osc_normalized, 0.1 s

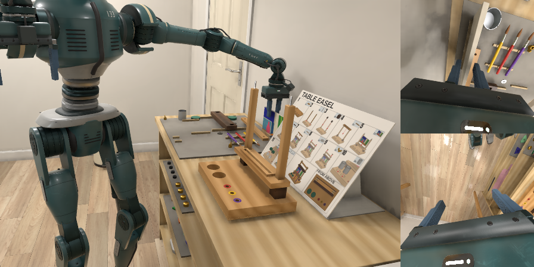R 302 -265 353, 0 0 -100, 0 100 0, 110. L 395 666 125, 0 -1 -100, -50 -87 0, 28. Base. Camera 1098 -500 483, -66 67 -33, 71 71 4

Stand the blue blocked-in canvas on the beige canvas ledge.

[0.000, 0.000, 0.000, 0.000, 0.000, 0.000, -1.00, 0.001, 0.001, -0.003, 0.014, 0.001, 0.000, 1.00, 0.000, 0.000, 0.000]
